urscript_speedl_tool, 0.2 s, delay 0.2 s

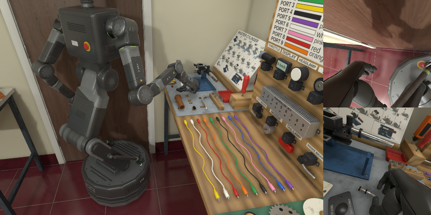R 186 642 1197, 2 96 27, 100 0 -8, 10, tips 17 29 106, 18 63 108, 6 44 74, -10 40 66, -22 39 60. L -613 953 1264, 38 83 -40, 71 -54 -44, 96, tips 15 12 123, 21 -106 124, 4 -106 125, -13 -107 122, -28 -104 102. Base. Camera 1484, 0 54 84, 100 0 0

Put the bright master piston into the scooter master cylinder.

speedl(in_tool([-0.008, 0.002, 0.030, 0.00, 0.00, 0.00]), a=5) # right
rq_move(233) # right
set_thumb([0.000, 0.000, 0.000]) # right
set_index([0.000, 0.000, 0.000]) # right
set_middle([0.001, -0.002, 0.005]) # right
set_ring([0.000, 0.000, 0.005]) # right
set_little([0.000, 0.000, 0.000]) # right
speedl(in_tool([0.000, 0.000, 0.000, 0.00, 0.00, 0.00]), a=5) # left
rq_move(0) # left
set_thumb([0.000, 0.000, 0.000]) # left
set_index([0.000, 0.000, 0.000]) # left
set_middle([0.000, 0.000, 0.000]) # left
set_ring([0.000, 0.000, 0.000]) # left
set_little([0.000, 0.000, 0.000]) # left
set_base([0.000, 0.000, 0.00])
